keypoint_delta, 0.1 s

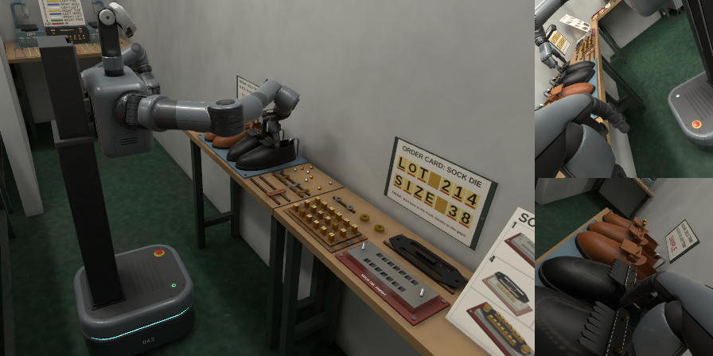R 36 615 1452, 5 100 5, -40 -2 92, 58, tips 16 -4 123, 28 96 125, 6 44 71, -13 41 64. L -528 609 1832, 2 100 1, -64 0 77, 45, tips 17 -4 124, 27 -88 125, 6 -44 75, -13 -40 66. Base. Camera 1485, 2 48 88, 100 -3 0

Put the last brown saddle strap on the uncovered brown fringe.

R500500500502500496498500504t500500500i500500500m500499503r500500502 L500500500503500496497500503t500500500i500500500m500500500r500500500 B500500500
